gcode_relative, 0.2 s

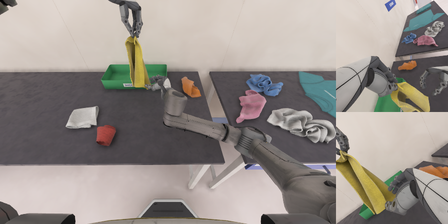R 671 94 203, 46 83 -31, 88 -48 1, 30, tips 15 28 134, 25 74 136, 7 74 136, -11 74 131. L 740 144 407, -1 0 -100, -62 79 0, 0, tips 17 -42 134, 25 -56 136, 9 -57 136, -11 -51 131. Base. Head 0 49. Camera 135 1 593, 66 0 -75, 0 -100 0

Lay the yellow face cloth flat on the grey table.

T1 G91 G1 X1.6 Y3.5 Z-1.0 A0.0 B0.0 C0.0 S30.0
